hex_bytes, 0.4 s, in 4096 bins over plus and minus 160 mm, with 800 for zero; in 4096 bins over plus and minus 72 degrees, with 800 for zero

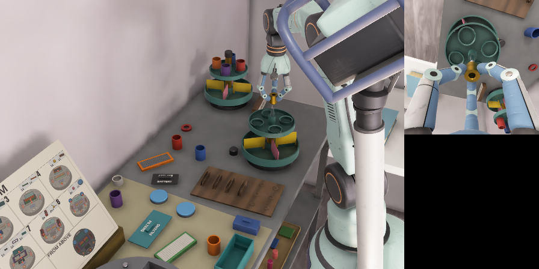R 205 775 1297, 0 100 -2, -76 1 65, 20, tips 0 -18 147, 17 9 146, -15 9 147. Base. Camera 1025, -2 58 81, 100 3 0

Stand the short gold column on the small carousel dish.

7FE800866800800800F64800800800800800800800800800800800800
